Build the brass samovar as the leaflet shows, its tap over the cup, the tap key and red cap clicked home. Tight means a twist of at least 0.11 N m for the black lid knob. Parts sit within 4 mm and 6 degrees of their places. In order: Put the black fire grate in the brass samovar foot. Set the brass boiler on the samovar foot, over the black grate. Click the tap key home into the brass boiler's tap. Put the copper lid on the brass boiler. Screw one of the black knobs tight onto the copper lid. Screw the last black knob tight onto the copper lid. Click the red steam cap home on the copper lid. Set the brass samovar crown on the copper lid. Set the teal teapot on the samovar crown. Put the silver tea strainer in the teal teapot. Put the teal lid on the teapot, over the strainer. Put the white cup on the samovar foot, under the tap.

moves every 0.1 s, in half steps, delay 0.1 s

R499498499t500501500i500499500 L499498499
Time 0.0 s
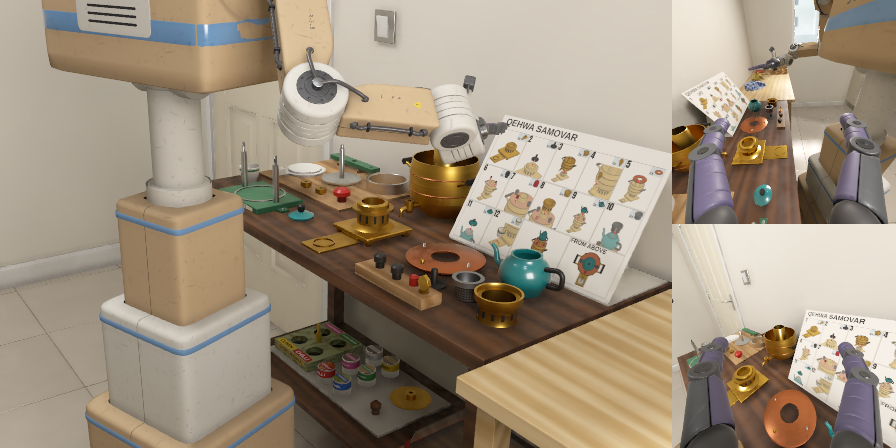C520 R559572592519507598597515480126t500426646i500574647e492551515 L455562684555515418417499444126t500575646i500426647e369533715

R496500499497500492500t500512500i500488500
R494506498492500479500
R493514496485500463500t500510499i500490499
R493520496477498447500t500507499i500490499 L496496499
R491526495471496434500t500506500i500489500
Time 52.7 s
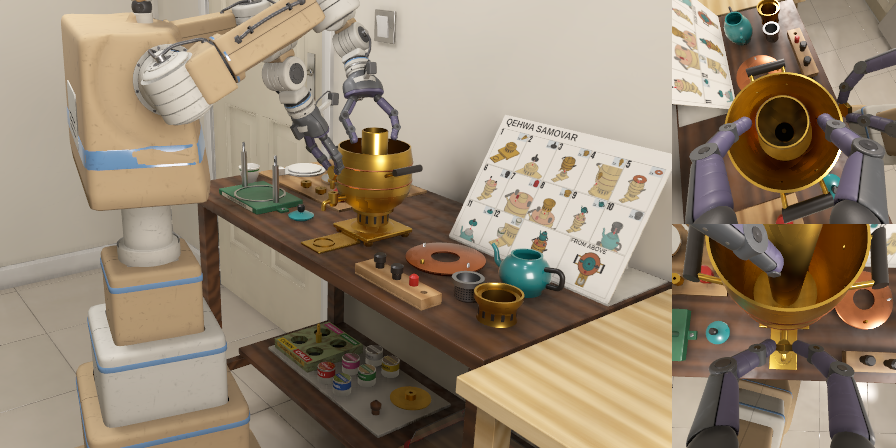C520 R500609640540587529557500418017t500483646i500517646e495519583 L523596657521579442406500466078t500548646i500454647e453540706

L496498499i500505500
Lt500498500i500505500
Lt500497500i500505500
Lt500496500i500505500
Lt500496500i500505500
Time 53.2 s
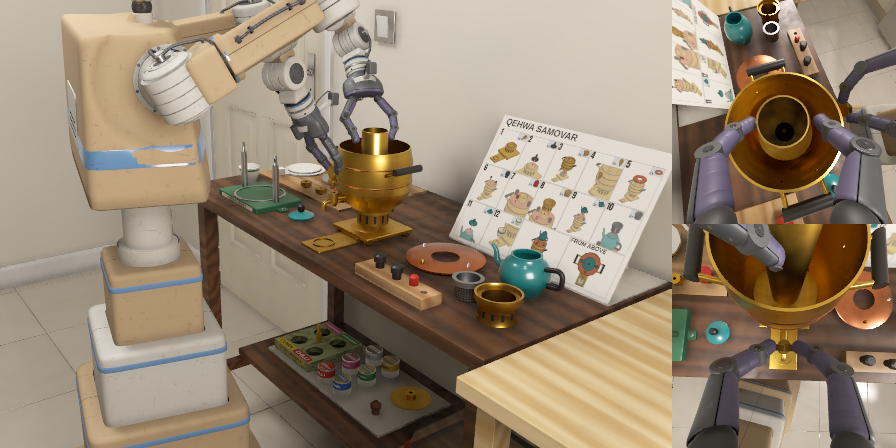C520 R500609640540587529557500418017t500483646i500517646e495519583 L523596657521579442406500466065t500542646i500461647e453540706

Lt500495500i500505500
Lt500495500i500505500
Lt500495500i500500499
Lt500495500i500499500
Lt500499500i500501500
Lt500495499i500510499
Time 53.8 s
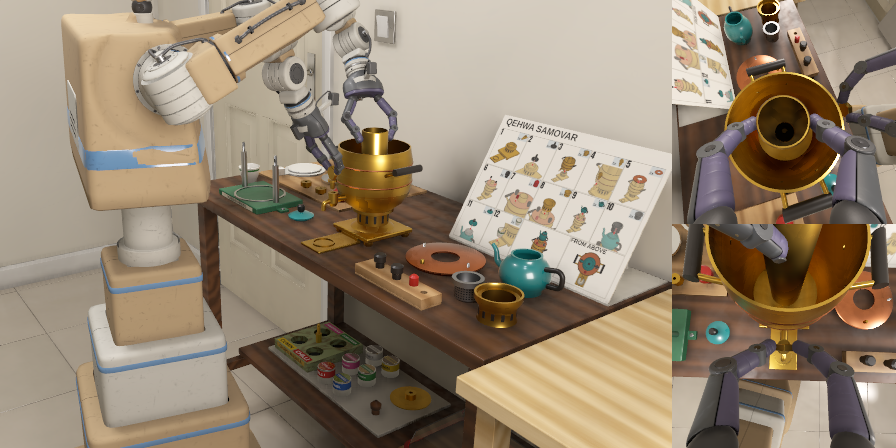C520 R500609640540587529557500418017t500483646i500517646e495519583 L523596657521579442406500466054t500535646i500464647e453540706

R499498499 Lt500491498i500518497
Lt500486497i500523495
hold
Lt500485497i500522495
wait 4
R500500500497498500500
R501504501
R500506500
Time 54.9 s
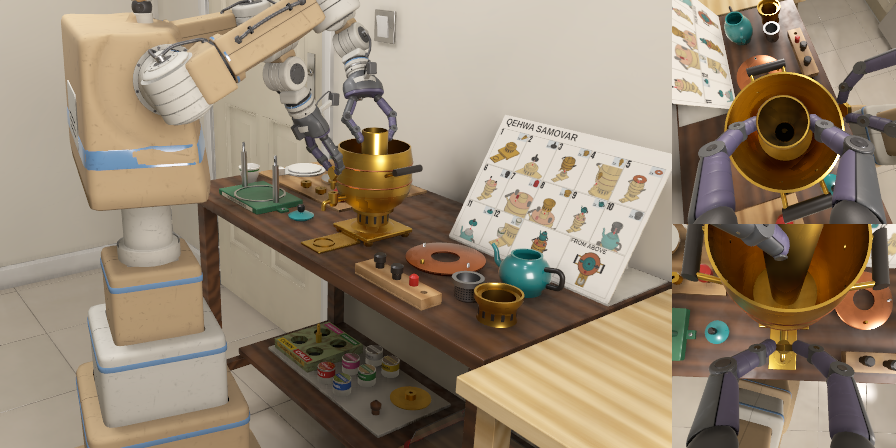C520 R500610640540588528558500419017t500483646i500517646e496520583 L523596657521579442406500465051t500533646i500466647e453540706

R499508499
R499508499
R499508499
R499508499
R499510499
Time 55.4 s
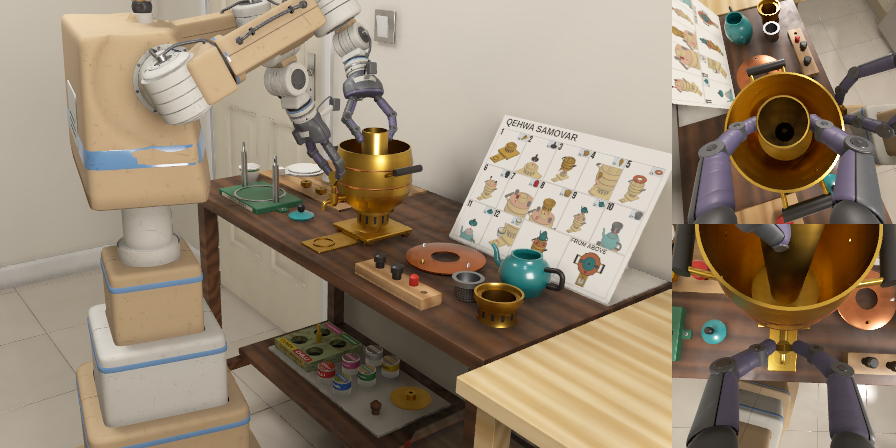C520 R501613641540587528558500419017t500483646i500517646e496522584 L523596657521579442406500465051t500533646i500465647e453540706

R497510497
R497510497
hold
R499496499
hold
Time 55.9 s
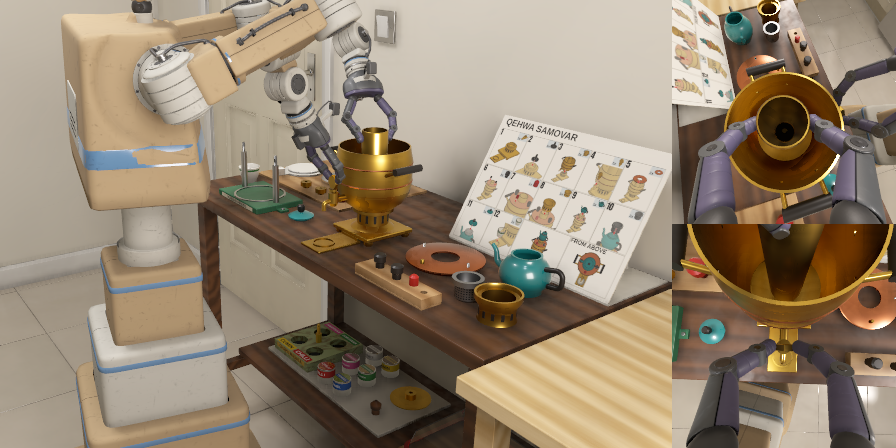C520 R501614641540588528558500419017t500483646i500517646e496523585 L523596657521579442406500465051t500533646i500465647e453540706

hold
hold
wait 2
R499498499t500519491i500474488 L496500499t500484496i500527493
R499502499t500521490i500472486 L496504499t500478494i500534489
R497504497i500471486 Lt500477493i500535488
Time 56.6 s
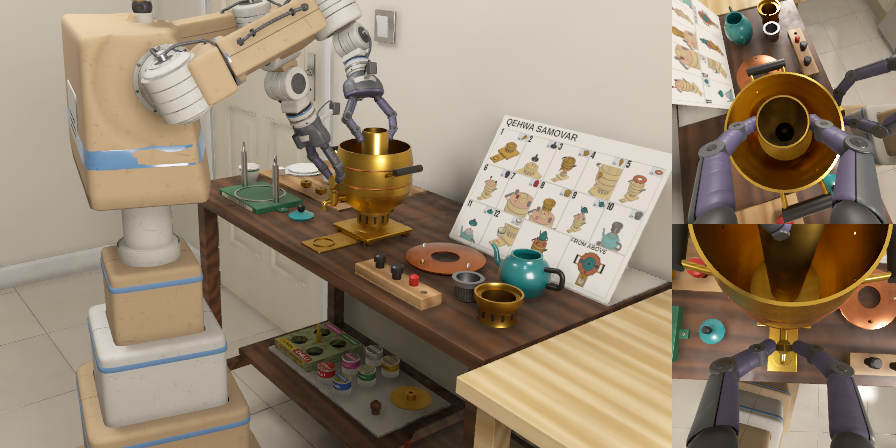C520 R501614641540587528558500419017t500483645i500517646e496523585 L523596657521579442406500466051t500533646i500466647e453540706

R497506497i500470486 Li500536488
R497508497 Li500535488
R497508497
R497510497
R497510497
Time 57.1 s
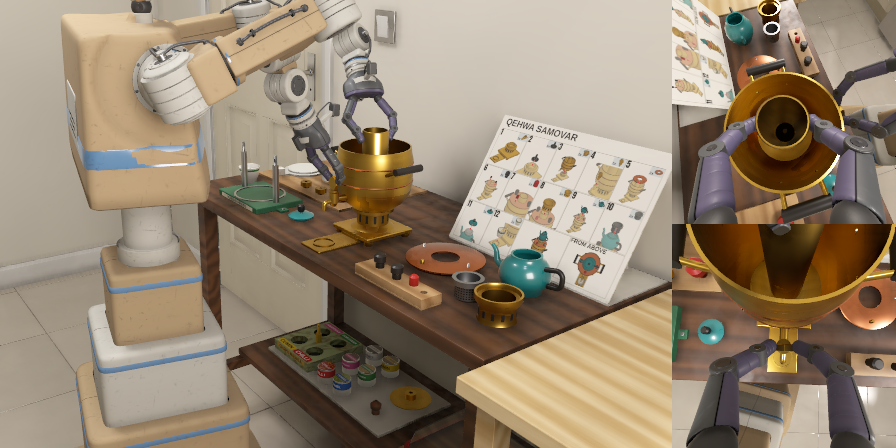C520 R501615641540587528558500419017t500484645i500517646e497524585 L523596657521579442406500466051t500533646i500465646e453540706

hold
hold
hold
R497498497 L496500499
R497494497 L496498499
R496494499
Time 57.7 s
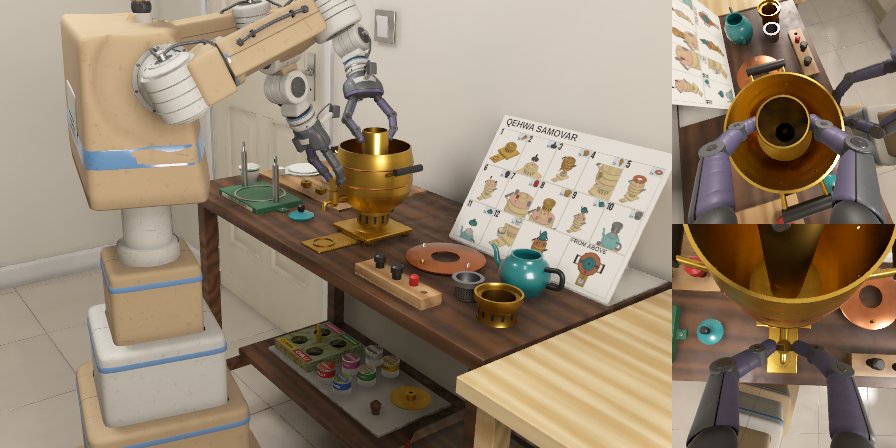C520 R501615641540587528558500419017t500484645i500517646e497524585 L523596657521579442406500466051t500533646i500466646e453540706

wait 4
Rt500516493i500477490 Lt500483496i500527493
Rt500505498i500492497 L494496500t500494499i500509499
R499496499t500499500i500501500 Lt500501500i500499500
Rt500497500i500503500 Lt500503500i500497500
Rt500496500i500505500 Lt500505500i500496500
Rt500487500i500513500 Lt500510500i500491500
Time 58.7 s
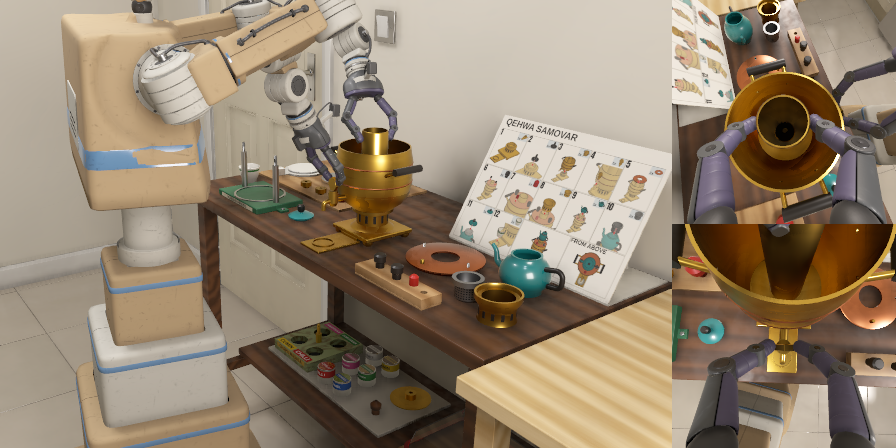C520 R501615641540588528558500419022t500481646i500519647e497524585 L523596657521579442406500466056t500536646i500463647e453540706

Rt500489500i500510500 Lt500508500i500493500
Rt500493500 Lt500504500i500496500
hold
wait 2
R497496497 L496496499
R497492497 L496494499
